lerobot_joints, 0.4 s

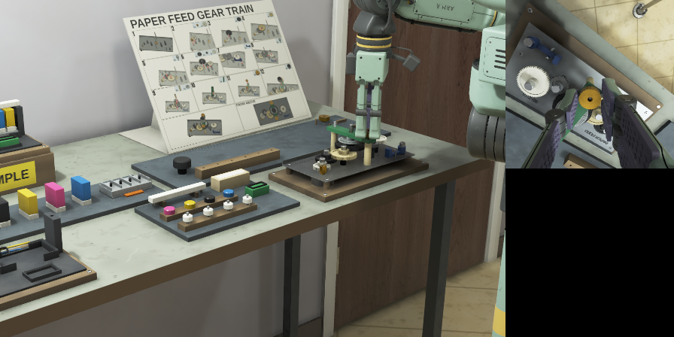R joints 69 103 -60 134 -60 101 -145, 519 6 107, 0 0 -100, -59 81 0, 27. Torso joints 553. Base. Camera -505 1156 570, 72 -61 -34, -64 -77 1
{"j1.pos": 69.4, "j2.pos": 102.6, "j3.pos": -60.4, "j4.pos": 134.3, "j5.pos": -59.9, "j6.pos": 101.2, "j7.pos": -144.7, "grip.pos": 23, "t1.pos": 552.6, "forward.pos": 0.0, "left.pos": 0.0, "turn_left.pos": 0.0}

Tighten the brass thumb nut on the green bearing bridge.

{"j1.pos": 72.3, "j2.pos": 107.8, "j3.pos": -61.9, "j4.pos": 134.1, "j5.pos": -57.7, "j6.pos": 96.3, "j7.pos": -124.8, "grip.pos": 0, "t1.pos": 551.0, "forward.pos": 0.0, "left.pos": 0.0, "turn_left.pos": 0.0}
